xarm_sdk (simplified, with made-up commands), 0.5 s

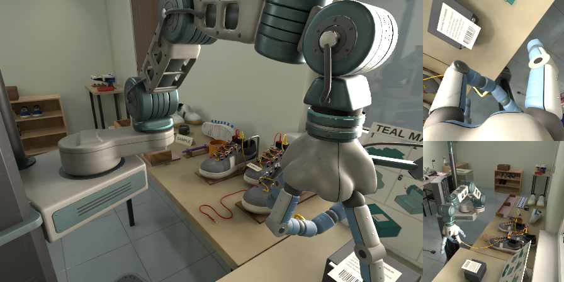R 75 -544 205, 0 0 -100, -83 56 0, 0, tips 0 -7 128, 97 0 156, 0 8 128, -98 0 156. Base. Camera -229 -583 456, 77 54 -35, 58 -82 0
arm.set_servo_cartesian([75.4, -543.6, 204.6, -179.8, 0.0, -124.2])
arm.set_gripper_position(0)
arm.move_thumb(0.0, -7.3, 127.8)
arm.move_index(97.0, 0.0, 156.2)
arm.move_middle(0.0, 7.9, 128.0)
arm.move_ring(-97.7, 0.0, 156.0)
base.move(0.0, 0.0, 0.0)

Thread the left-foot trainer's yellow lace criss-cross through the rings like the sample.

arm.set_servo_cartesian([191.0, -490.6, 194.6, -180.1, 0.1, -72.1])
arm.move_thumb(0.0, -1.3, 121.8)
arm.move_index(97.2, 0.0, 155.6)
arm.move_middle(0.0, -1.2, 119.0)
arm.move_ring(-98.0, 0.0, 155.9)
